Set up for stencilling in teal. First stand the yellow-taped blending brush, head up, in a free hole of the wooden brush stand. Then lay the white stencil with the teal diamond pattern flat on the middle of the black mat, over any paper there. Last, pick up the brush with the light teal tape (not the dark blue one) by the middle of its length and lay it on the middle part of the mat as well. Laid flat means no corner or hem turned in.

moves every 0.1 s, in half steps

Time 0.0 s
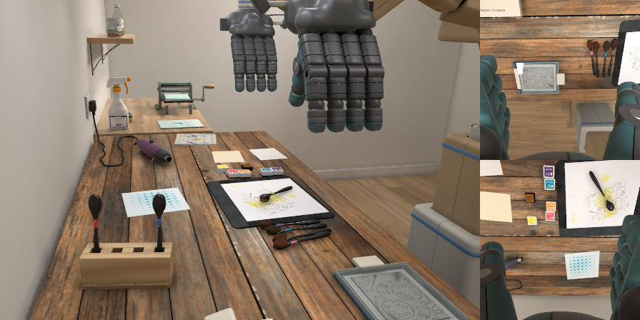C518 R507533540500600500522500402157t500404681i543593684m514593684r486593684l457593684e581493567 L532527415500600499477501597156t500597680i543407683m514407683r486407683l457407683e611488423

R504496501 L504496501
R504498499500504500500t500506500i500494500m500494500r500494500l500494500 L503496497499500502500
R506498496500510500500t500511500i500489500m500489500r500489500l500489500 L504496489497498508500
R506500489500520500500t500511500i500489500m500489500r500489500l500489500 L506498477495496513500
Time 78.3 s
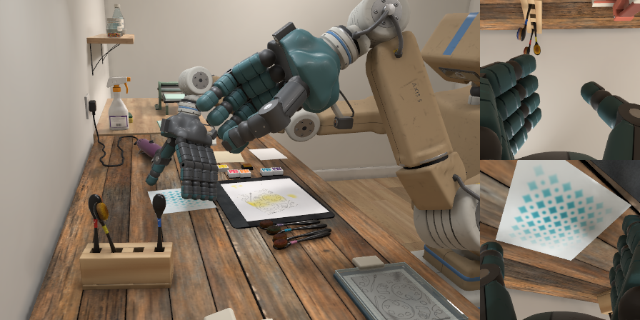C518 R462597499483594470575492434157t500404680i543593684m514593684r486593684l457593684e547561546 L498534400421558482523500403059t500544680i543458683m514458683r486458683l457458683e589566399

R506512502
hold
hold
hold
hold
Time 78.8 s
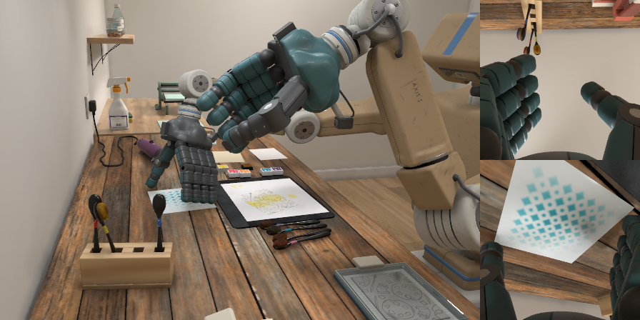C518 R462598499483594470574492434157t500404680i543593684m514593684r486593684l457593684e548562546 L499534400421558482523500403059t500544680i543458683m514458683r486458683l457458683e589566399

R505500504
R505504504497502501500
R507506505
R507508505499500502500
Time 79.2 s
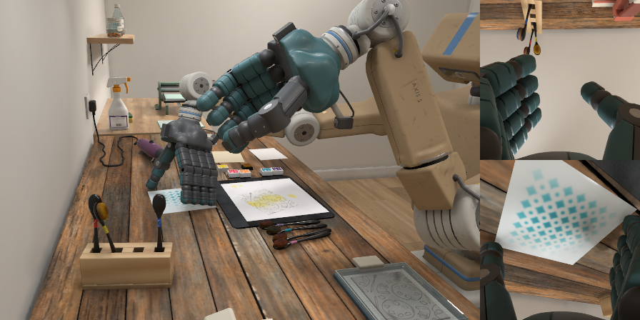C518 R462600500483594469574492433157t500404680i543593684m514593684r486593684l457593684e548564547 L498534400421558482523500403059t500544680i543458683m514458683r486458683l457458683e589566399

R506506502
R506506502
R506508502
R506496502
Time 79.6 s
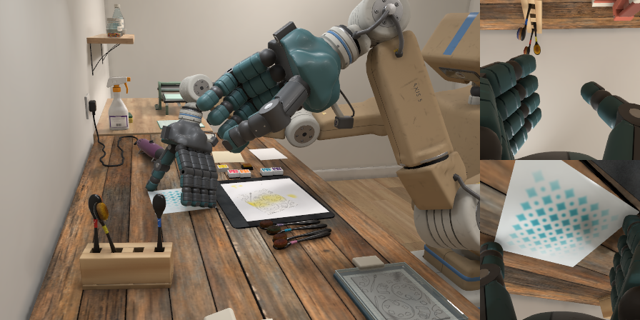C518 R462601500483593469574492433157t500404680i543593683m514593683r486593683l457593683e548565547 L499534400421558481523500403059t500544680i543458683m514458683r486458683l457458683e589566399

hold
hold
hold
R507496505
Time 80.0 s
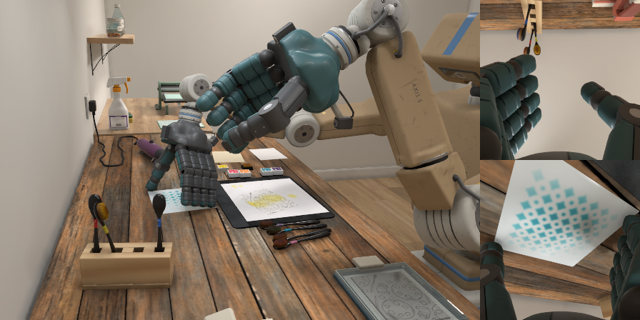C518 R462600499482593469574492433157t500404680i543593683m514593683r486593683l457593683e548565547 L498534400421558482523500403059t500544680i543458683m514458683r486458683l457458683e589566399

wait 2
R506498502
R506504502
R506510502
R505514504
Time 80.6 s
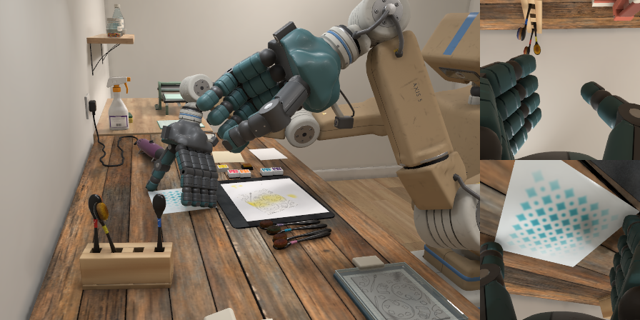C518 R462601500482593469574492433157t500404680i543593683m514593683r486593683l457593683e548565547 L499534400421558481523500403059t500544680i543458683m514458683r486458683l457458683e589566399

R505518504
R506522502
R506524502t500505500i500496500m500496500r500496500l500496500
R506526502t500510500i500490500m500490500r500490500l500490500
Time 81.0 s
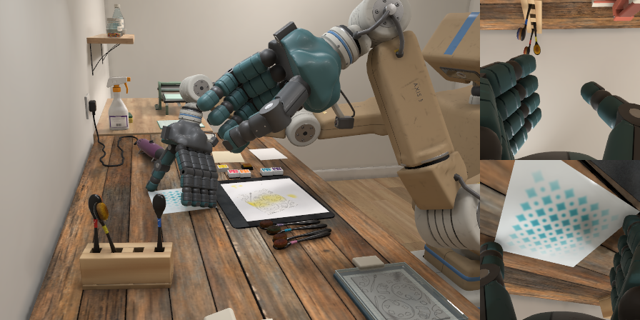C518 R462601500483593469574491433157t500403680i543593683m514593683r486593683l457593683e548565547 L499534400421558482523500403059t500544680i543458683m514458683r486458683l457458683e589566399

Rt500509503i500496501m500496501r500496501l500496501
Rt500521507i500491503m500491503r500491503l500491503
R502526507t500533509i500485505m500485505r500485505l500485505
Rt500534508i500484505m500484505r500484505l500484505
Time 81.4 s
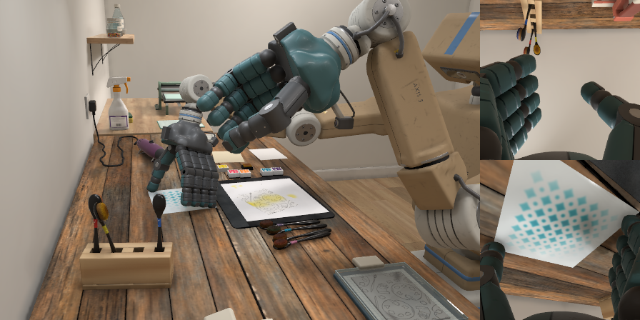C518 R462601500483593469574492433155t500409681i543589683m514589683r486589683l457589683e548565547 L499534400421558482523500403059t500544680i543458683m514458683r486458683l457458683e589567399

hold
Rt500525504
R504532501t500520503i500491502m500491502r500491502l500491502
R504532501t500518502i500491501m500491501r500491501l500491501
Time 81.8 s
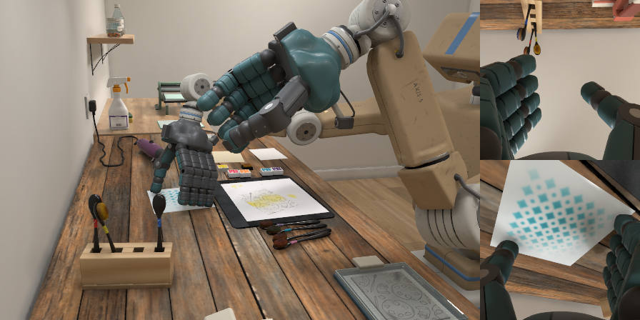C518 R462600500482594470574493433131t500426685i543582686m514582686r486582686l457582686e548564547 L499534400421558482523500403059t500544680i543458683m514458683r486458683l457458683e589567399

R506530502t500517501i500491501m500491501r500491501l500491501
R506530502t500516501i500492501m500492501r500492501l500492501
R505530504i500493501m500493501r500493501l500493501
Rt500509500i500494500m500494500r500494500l500494500
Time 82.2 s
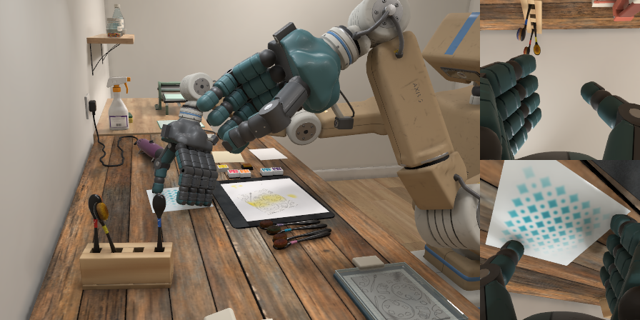C518 R462600499482594470574493433119t500433685i543577686m514577686r486577686l457577686e548564547 L499534400421558482523500403059t500544680i543458683m514458683r486458683l457458683e589567399

R505530504t500502499i500497499m500497499r500497499l500497499
Rt500496498i500499499m500499499r500499499l500499499
Rt500494498
R503504503t500493498
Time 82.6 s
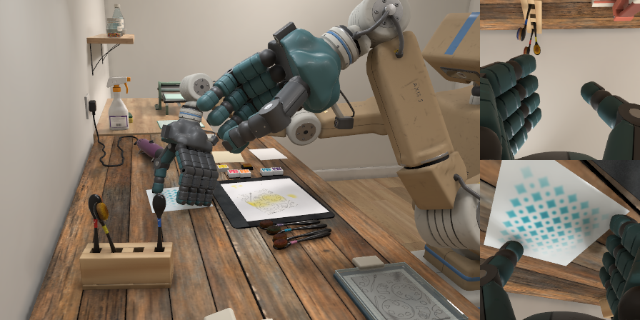C518 R462600499482594469574492433119t500432684i543576685m514576685r486576685l457576685e548564547 L499534400421558482523500403059t500544680i543458683m514458683r486458683l457458683e589566399

R503512503t500491498i500500499m500500499r500500499l500500499
R505516504t500487497i500504499m500504499r500504499l500504499
R511508506t500483497i500508499m500509499r500509499l500509499
R514498507500504500500t500483498
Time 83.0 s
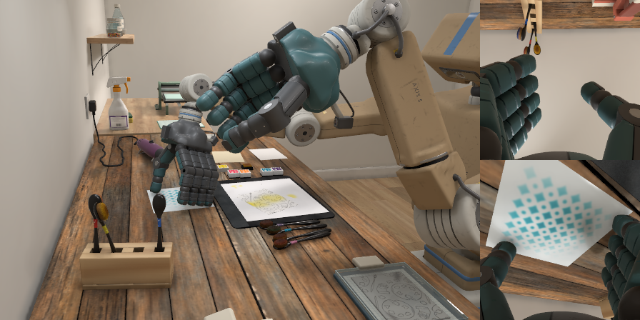C518 R462600500483594469574492433136t500420681i543582684m514582684r486582684l457582684e548565547 L498534400421558482523500403059t500544680i543458683m514458683r486458683l457458683e589566399

R518490508503512497500t500484498i500508500
R522484510507522492500t500490498i500505500m500502500r500502500l500502500
R527490514511534487500t500498499i500501500
R531498515512542483500t500502500
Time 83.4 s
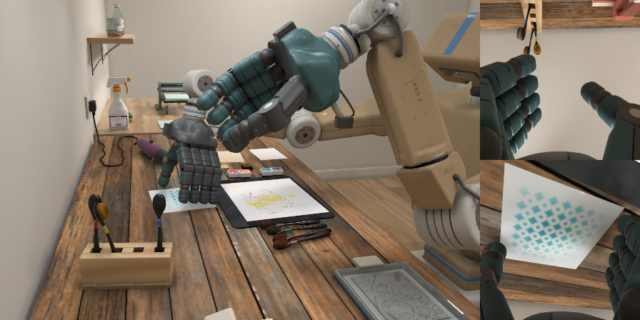C518 R466599502484596477562492422152t500409680i543586683m514586683r486586683l457586683e548566546 L499534400421558481523500403059t500544680i543458683m514458683r486458683l457458683e589566399

R531504515514546479500
R530504517516548478500
R532504518515546480500
R532504518515540482500
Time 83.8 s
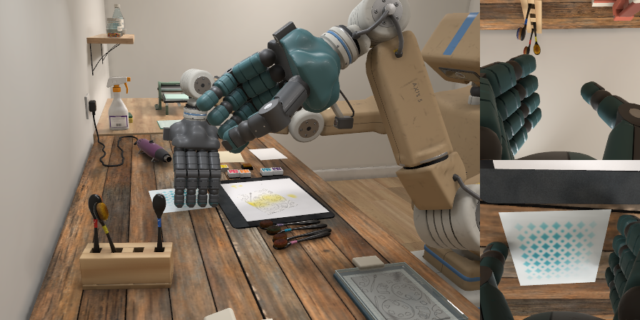C518 R472600505495600494525495403149t500411680i543586683m514586683r486586683l457586683e549560541 L499534400421558481523500403059t500544680i543458683m514458683r486458683l457458683e589566399

R526502516511530487500
R521500512507520492500
R518500510504510495500
hold
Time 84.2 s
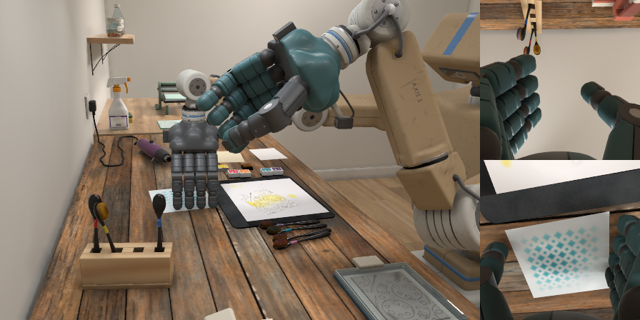C518 R474601506501600499512499401149t500411680i543586683m514586683r486586683l457586683e550551537 L499534400421558481523500403059t500544680i543458683m514458683r486458683l457458683e589566399

hold
hold
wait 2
R514500503
R513502498499498502500
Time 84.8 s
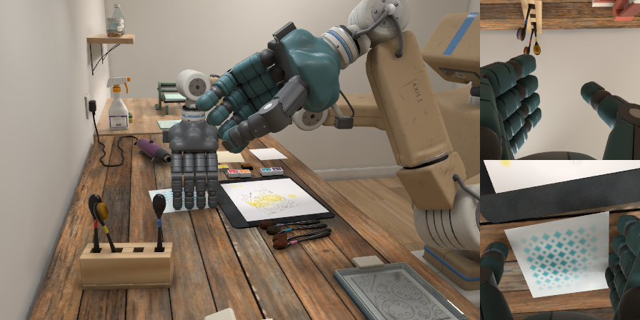C518 R473601506501600499512499401149t500411680i543586683m514586683r486586683l457586683e550550537 L499534400421558482523500403059t500544680i543458683m514458683r486458683l457458683e589566399

R514504496
R515506501
R513506505
R513508507
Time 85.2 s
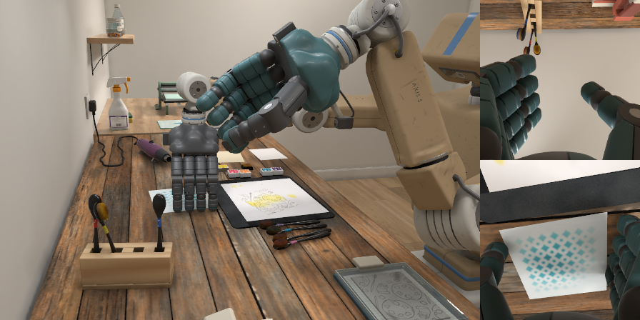C518 R473602505500600499513499401149t500411680i543586683m514586683r486586683l457586683e550552536 L498534400421558482523500403059t500544680i543458683m514458683r486458683l457458683e589566399

R513510507
R515512505
R513496507
R513496507i500499500
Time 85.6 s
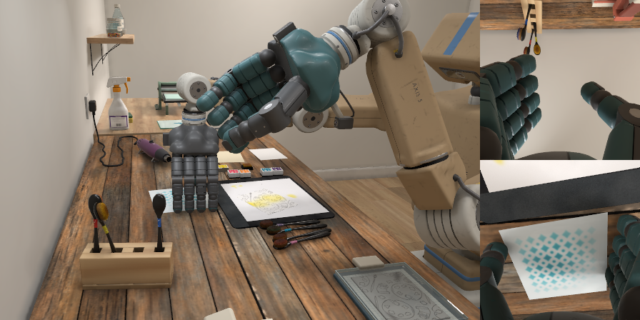C518 R473603505500600499513499401149t500411680i543586683m514586683r486586683l457586683e550552536 L499534400421558482523500403059t500544680i543458683m514458683r486458683l457458683e589566399

Rt500501501
R515500505499500502500
hold
hold
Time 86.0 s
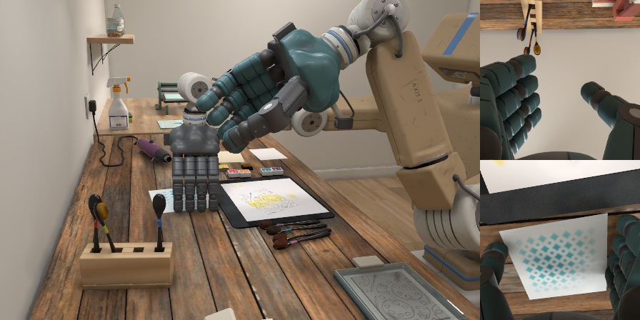C518 R474602505499600499513499401149t500411680i543585683m514585683r486585683l457585683e550555537 L498534400421558482523500403059t500544680i543458683m514458683r486458683l457458683e589566399

R511502506
R511506506
R511512506
R511518506
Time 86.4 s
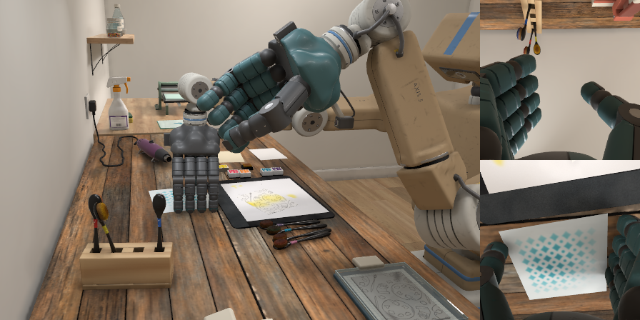C518 R474603505499600499513500401149t500411681i543585683m514585683r486585683l457585683e550555537 L499534400421558481523500403059t500544680i543458683m514458683r486458683l457458683e589566399

R511520506
R511524506t500501500
Rt500505500i500494500m500494500r500494500l500494500
R509526505t500511500i500489500m500489500r500489500l500489500
Rt500513500i500487500m500487500r500487500l500487500
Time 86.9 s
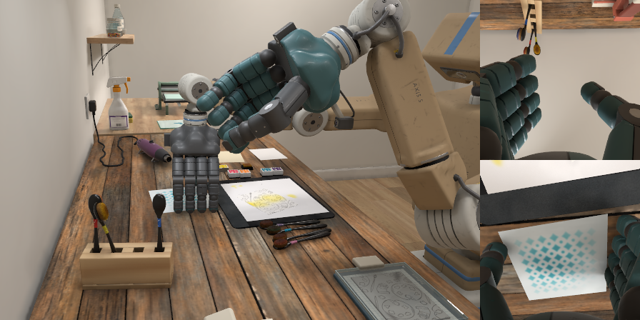C518 R474603505499600499513499401149t500411680i543585683m514585683r486585683l457585683e550554537 L499534400421558482523500403059t500544680i543458683m514458683r486458683l457458683e589566399

Rt500515501i500486501m500486501r500486501l500486501
Rt500509502i500492501m500492501r500492501l500492501
R508526507t500502502i500492501m500492501r500492501l500492501
Rt500511503i500495501m500495501r500495501l500495501
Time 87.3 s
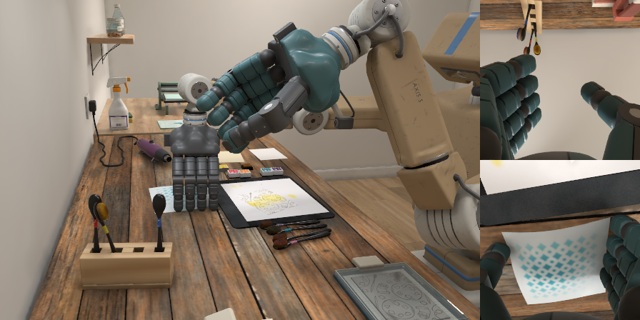C518 R474603505500600498513498401136t500415678i543576683m514576683r486576683l457576683e550554537 L499534400421558482523500403059t500544680i543458683m514458683r486458683l457458683e589566399

Rt500522504i500491502m500491502r500491502l500491502
Rt500534504i500487502m500487502r500487502l500487502
Rt500536504i500486502m500486502r500486502l500486502
Rt500533502i500487501m500487501r500487501l500487501
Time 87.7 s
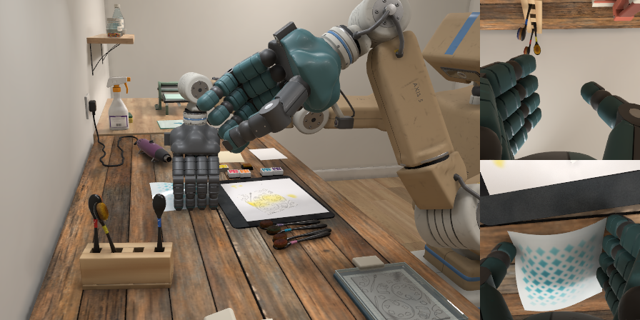C518 R474602505500600499512499401117t500426681i543569684m514569684r486569684l457569684e550553537 L499534400421558482523500403059t500544680i543458683m514458683r486458683l457458683e589566399

R508530503t500528501i500488501m500488501r500488501l500488501
R506530502t500520500i500490500m500490500r500490500l500490500
R505528504t500512500
R505528504t500506500
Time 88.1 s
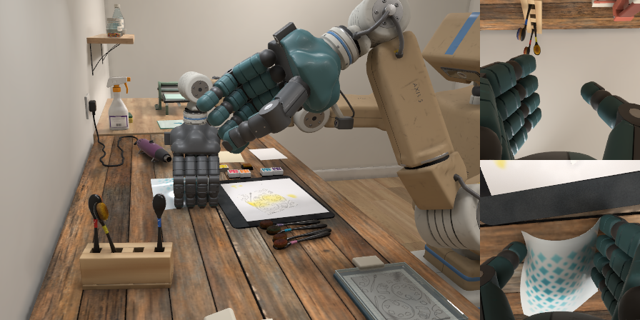C518 R474602505500600500512500401097t500439681i543561684m514561684r486561684l457561684e550552536 L499534400421558482523500403059t500544680i543458683m514458683r486458683l457458683e589567399

R505526504t500504500i500495500m500495500r500495500l500495500
R505524504t500503500
Rt500502500i500497500m500497500r500497500l500497500
Rt500501500
R504524506
Rt500501500
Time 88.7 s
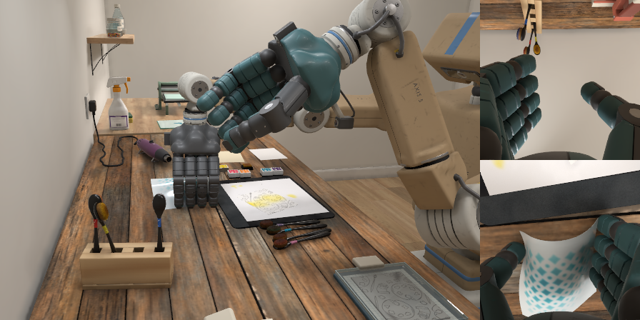C518 R474602505500600500512500401097t500437680i543559684m514559684r486559684l457559684e550552536 L499534400421558482523500403059t500544680i543458683m514458683r486458683l457458683e589566399

Rt500501500
hold
Rt500501500
hold
R506504506t500503500i500497500m500497500r500497500l500497500
R506510506t500507501i500496500m500496500r500496500l500496500
Rt500508501i500496500m500495500r500495500l500495500
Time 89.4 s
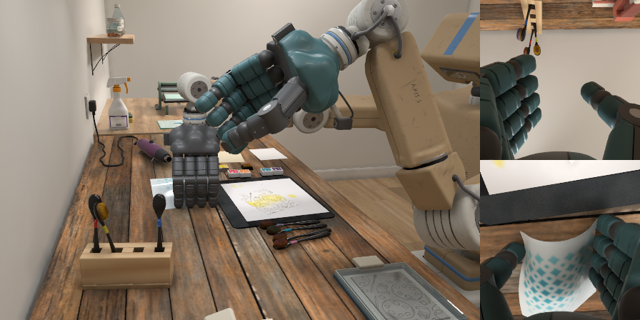C518 R474602505500600499513499401096t500437680i543558683m514558683r486558683l457558683e550553536 L498534400421559482523500403059t500544680i543458683m514458683r486458683l457458683e589566399

R506504506t500509500i500496500
R507502505i500496500m500496500r500496500l500496500
R509502505t500508500i500496500m500496500r500496500l500496500
Rt500508500i500495500m500495500r500495500l500495500
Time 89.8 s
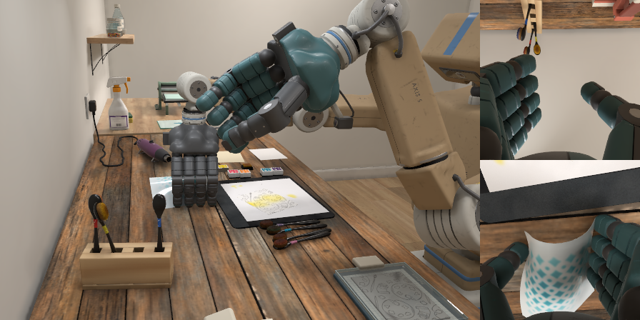C518 R473602505500600499513499401088t500441680i543555683m514555683r486555683l457555683e550552536 L498534400421558482523500403059t500544680i543458683m514458683r486458683l457458683e589566399

R513500507t500506500
Rt500504500
Ri500497500m500497500r500497500l500497500
hold
Rt500501500
hold
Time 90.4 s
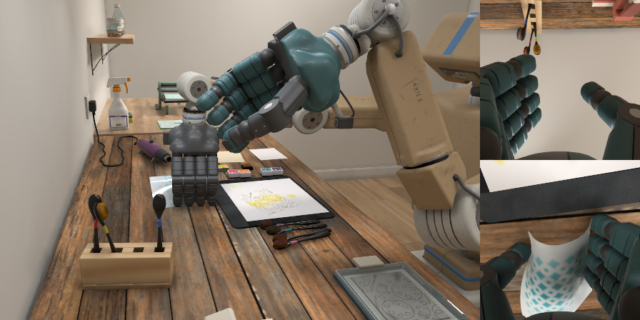C518 R473602505500600499513499401081t500445680i543551683m514551683r486551683l457551683e550553536 L499534400421558482523500403059t500544680i543458683m514458683r486458683l457458683e589566399

hold
R513496507
R513490507499500502500
R511484504498500506500
R511480504497500508500
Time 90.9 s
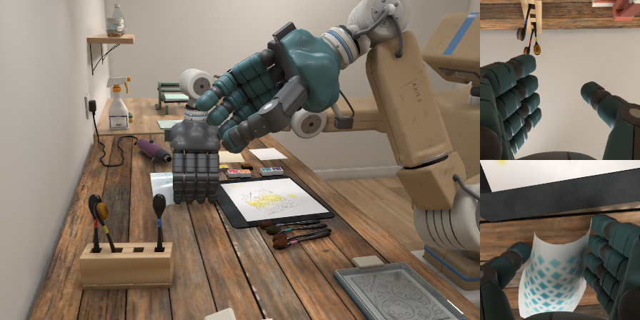C518 R474600505497600498513499401080t500445680i543550683m514550683r486550683l457550683e550556538 L498534400421558482523500403059t500544680i543458683m514458683r486458683l457458683e589566399

R507478505497500509500
R503478503495500513500
R501480503493500519500
R497482501492500523500
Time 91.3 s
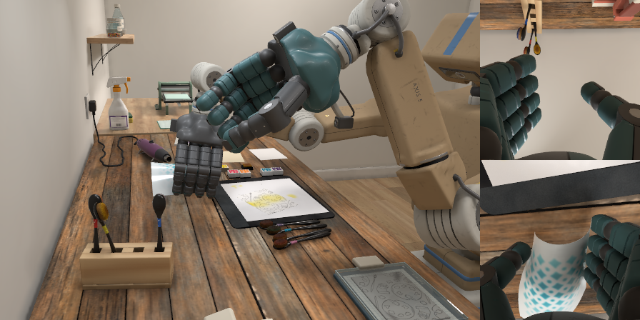C518 R473595505484599495513497401080t500445680i543550683m514550683r486550683l457550683e549566541 L499534400421558482523500403059t500544680i543458683m514458683r486458683l457458683e589566399

R496482501492500523500
R496482501492500523500
R497484501492500523500
R497486501493500521500
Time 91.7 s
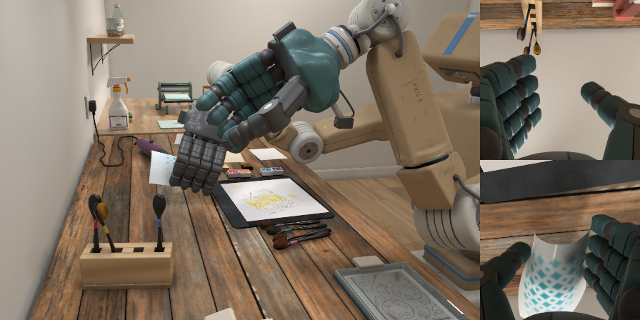C518 R472592505467594489514493401080t500445680i543550683m514550683r486550683l457550683e550577545 L499534400421558482523500403059t500544680i543458683m514458683r486458683l457458683e589566399

R497490501495500515500
R500492500497500508500
R500494500499500504500
hold
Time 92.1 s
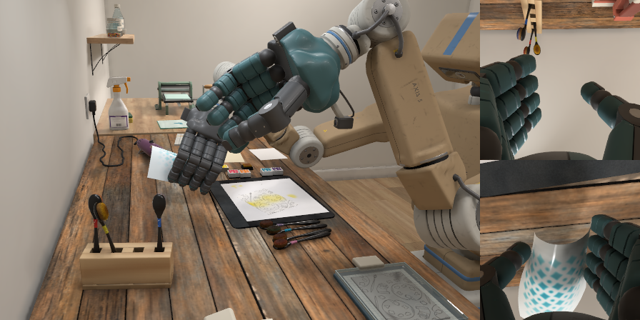C518 R471591504462592487515492401080t500445680i543550683m514550683r486550683l457550683e551581547 L498534400421558482523500403059t500544680i543458683m514458683r486458683l457458683e589566399

R503498503
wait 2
R501498503 L503498503
hold
R501498503e503490497 L501498503e499502508
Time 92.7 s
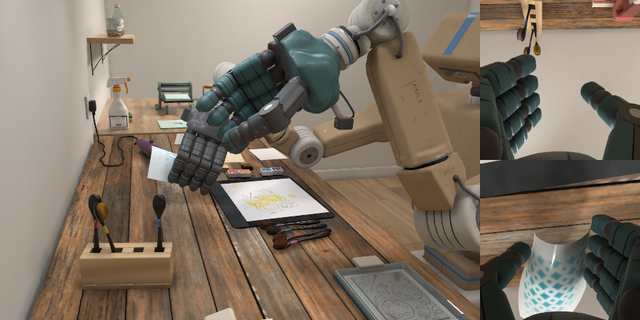C518 R471591504462592487515492401080t500445680i543550683m514550683r486550683l457550683e551581547 L499534400421558482523500403059t500544680i543458683m514458683r486458683l457458683e589566399

Re505488498 Le502500507
R504498501e508488496 Le504500508
Re508488496 Le504502508
Re508484496 Le504500508
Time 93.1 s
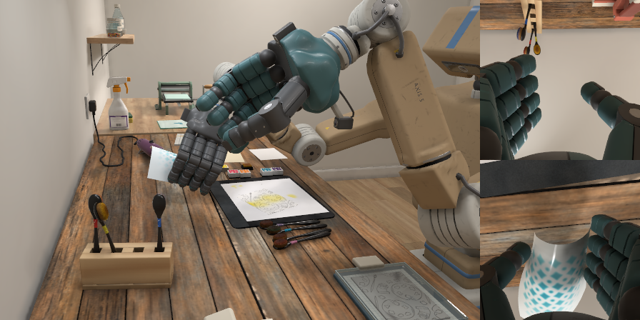C518 R471591504462592487515492401080t500445680i543550683m514550683r486550683l457550683e553579547 L498534400421558481523500403059t500544680i543458683m514458683r486458683l457458683e590566399

Re508484496 Le506500508
Re510482497 Le507498509
Re511478498 Le507498509
Re511476498 Le509496510
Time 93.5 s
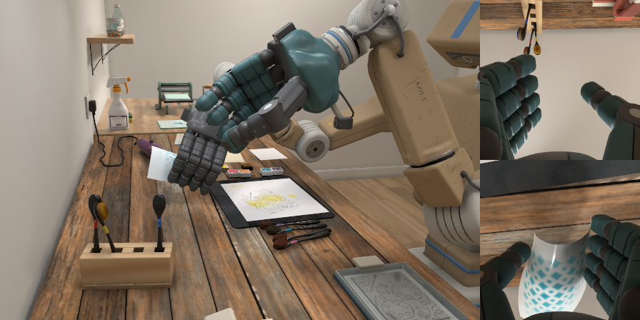C518 R471591504462592487514492401080t500445680i543550683m514550683r486550683l457550683e555577547 L498534400421558481523500403059t500544680i543458683m514458683r486458683l457458683e593565400

R503500503e511476498 L504500501e511496510
Re511474498 Le511496510
Re514472496 Le511494512
R501498503e514468496 Le512492513
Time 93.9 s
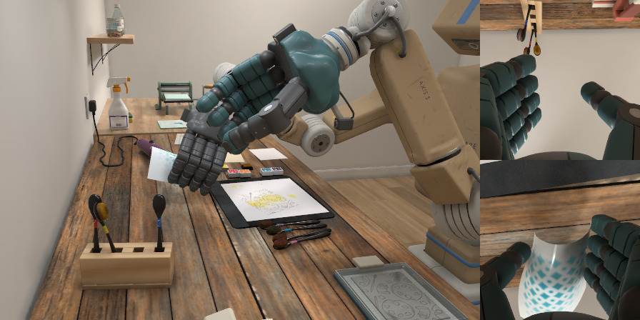C518 R471591504462592487515492401080t500445680i543550683m514550683r486550683l457550683e559572547 L499534400421558481523500403059t500544680i543458683m514458683r486458683l457458683e596563400

Re514466496 Le512492513
Re514466496 Le512492515
Re512466496 Le512490515
Re512464496 Le512490515
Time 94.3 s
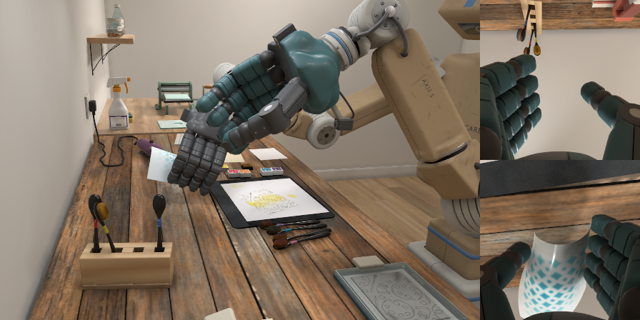C518 R471592504462592487514492401080t500445680i543550683m514550683r486550683l457550683e562567547 L499535400421558481523500403059t500544680i543458683m514458683r486458683l457458683e600561402

Re512464496 Le512488515
Re510462495 Le512488515
Re510462495 Le512488515
Re508460494 Le512486515
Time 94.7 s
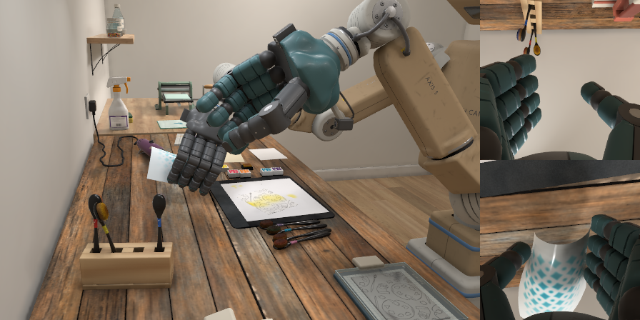C518 R471592504462592487514492401080t500445680i543550683m514550683r486550683l457550683e565561547 L499535400421558481523500403059t500544680i543458683m514458683r486458683l457458683e604558403

Re508460494 Le511486517
Re508458496 Le511486517
Re506456496 Le511484517
Re506456494 Le511484517
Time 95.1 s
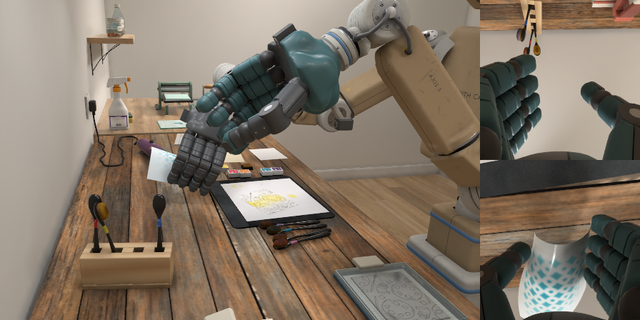C518 R471592504462592487514492401080t500445680i543550683m514550683r486550683l457550683e568554547 L498534400421558481523500403059t500544680i543458683m514458683r486458683l457458683e608555406

Re505454493 L503496503e511482517
Re505452493 Le511482517
Re504452495 Le511480517
R505494504e502450494 Le511480517
